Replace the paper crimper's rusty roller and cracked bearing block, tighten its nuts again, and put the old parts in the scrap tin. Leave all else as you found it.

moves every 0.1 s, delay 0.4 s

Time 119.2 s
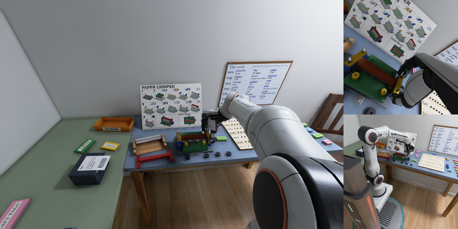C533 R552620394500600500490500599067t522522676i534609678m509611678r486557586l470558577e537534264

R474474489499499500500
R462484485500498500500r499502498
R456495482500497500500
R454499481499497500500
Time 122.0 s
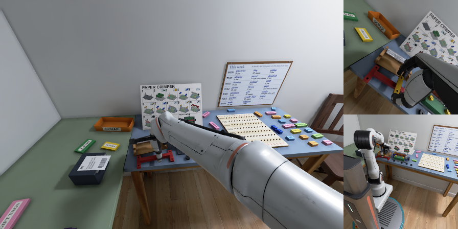C533 R483628366500600500476500597064t521523676i534607677m509611678r486561580l469559572e544535249

hold
hold
R500504498500498502500
R500507496501496503500
R501507497501496503500
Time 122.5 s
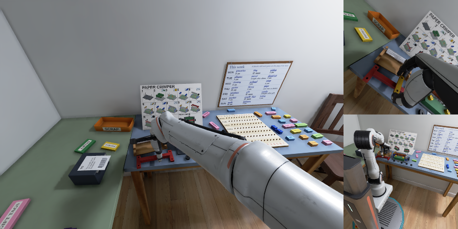C533 R483628366500600500476500597063t521524676i534605677m509612678r486561580l469559572e544535249

R501505499501496502500
R501503500
hold
hold
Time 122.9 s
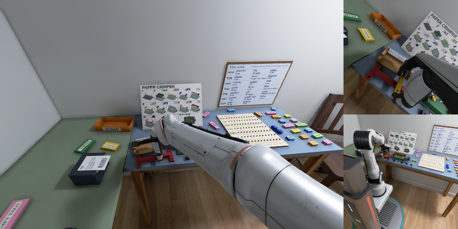C533 R483631365497600500471499596063t521524676i534605677m509612678r486561580l469559572e545535248

R501498500t500506500m500495499
R500497500t500499500i500499500m500499500
R500497500i500501500m500501500
R501497500500500501500t500499500i500502500m500502500
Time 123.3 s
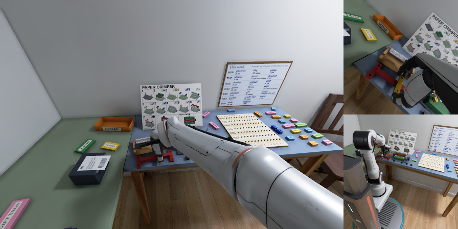C533 R483631365496600501470498595063t521524676i534605677m509612678r486561580l469559572e544535247

R501497500t500499500i500504500m500502500
R501496499t500498500i500504500m500503500
R500494499t500492500i500511500m500507500r500500504l500498504
R500491500m500505499r500498505
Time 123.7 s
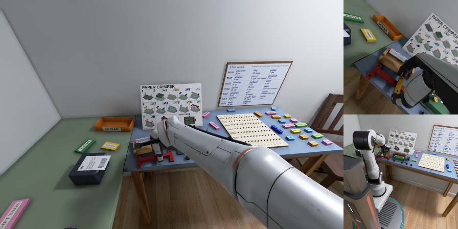C533 R483630365496600501470498595066t521522676i534606677m509613678r486561580l469559572e545536247

R500485500r500497510l501498508
R501478500t501498500l501499506
R501470499500502499500r500500505
R502463501500504499500i500501500r500500503l500500502
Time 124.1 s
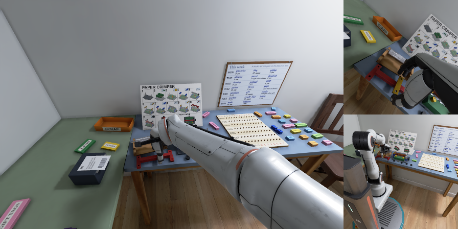C533 R483627365495600501470498595082t521515676i534617677m509619678r486559584l469557576e545536246

R509460507500504499500r500500503l500500502
R518464515499504499500l500500502
R528479524499505499500l501500502
R535493532499505499500l501499501
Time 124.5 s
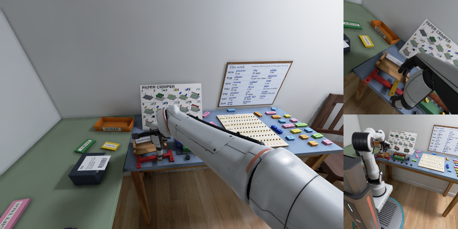C533 R483615365496600502473497596084t521514676i534618677m509619677r486558591l469556582e547536243

R539500535499505499500l501499501
R539502534500505499500
R535511530501505499500
R529521524501505498500
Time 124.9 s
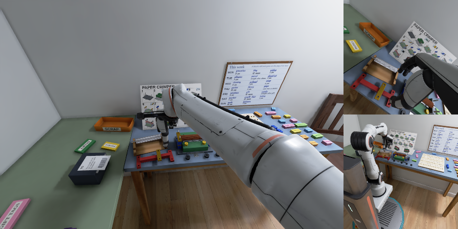C533 R494605375497600500480499598084t521514676i534619677m509620677r486558593l470556584e542535247

R516527513501504498500
R507530505501503499500
R501526500501502499500
R500519499
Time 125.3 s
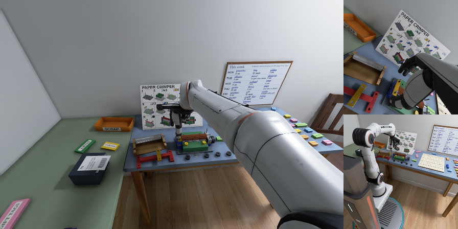C533 R509610388498600500487500599084t521514676i534619677m509620677r486558593l470555584e538534255

R500509499
hold
hold
hold
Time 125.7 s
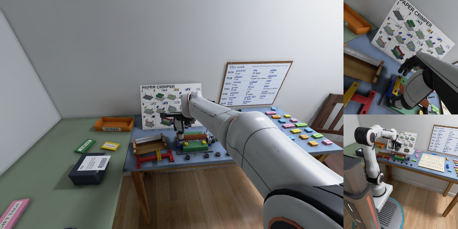C533 R511621390499600500490500599084t521514676i534619677m509620677r486558593l470555584e537534258

hold
R500500500t500506500i500494500m500495500
R499500500500500499500
hold
Rt500504500i500495500m500496500
Rt500504500m500496500
